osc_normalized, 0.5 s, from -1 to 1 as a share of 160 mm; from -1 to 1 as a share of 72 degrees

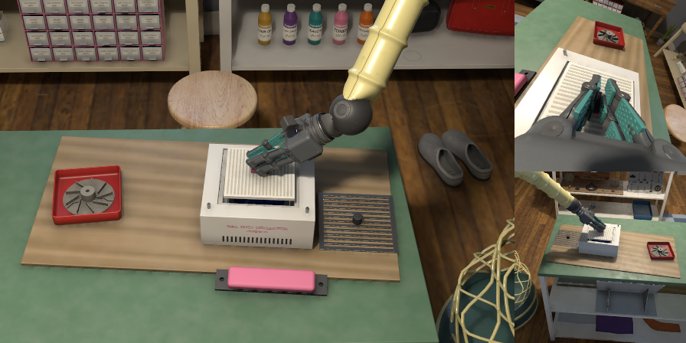R 794 98 151, 79 5 -62, 7 -100 0, 11. Base. Camera 698 1315 1332, 6 -71 -70, -100 -10 2

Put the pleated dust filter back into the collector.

[0.011, 0.001, -0.068, -0.038, 0.035, -0.013, 0.99, 0.000, 0.000, 0.000]
